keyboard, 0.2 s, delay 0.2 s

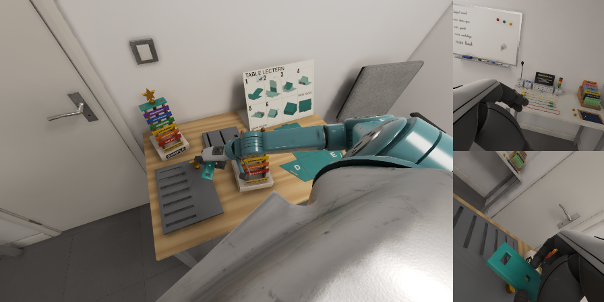R -64 553 380, -19 96 21, -97 -22 14, 22, tips 17 21 106, 17 72 108, 6 45 63. L -593 135 -139, -61 64 47, 63 4 77, 96, tips 15 12 123, 21 -106 124, 4 -106 125. Base. Head -42 51. Camera 1480, 0 77 63, 100 0 0

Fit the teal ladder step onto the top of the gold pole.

R> d13 r28 w20 i1 e8 j2 x15
